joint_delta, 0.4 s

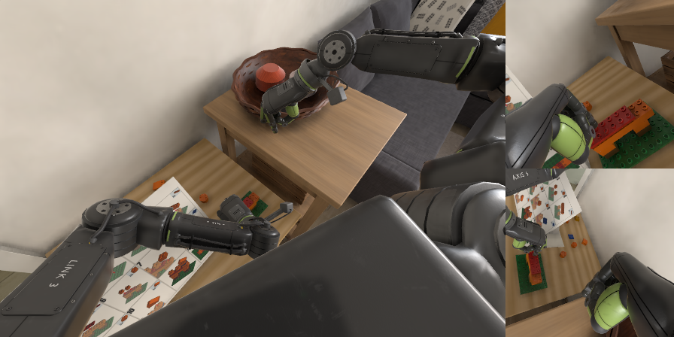R joints 110 75 -115 116 113 -52 -36, 399 -254 1020, 0 -1 -100, 38 92 -1, 0, tips 21 44 80, 17 46 124, 6 44 74, -10 41 66, -23 38 59. L joints 56 -8 -118 100 13 -111 135, 313 -86 805, 25 -2 -97, -94 -26 -24, 0, tips 21 -44 81, 17 -48 124, 6 -44 75, -10 -40 66, -22 -38 60. Torso joints 470. Base. Head -26 58. Camera 85 -34 1424, 48 -23 -85, -44 -90 0

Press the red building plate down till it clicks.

R501500501500501499501500t500500500i500501500m500500501r500500500l500500500 L455498484464417489461500t500500499i500500500m500500500r500500500l500500500 T499 B500500500
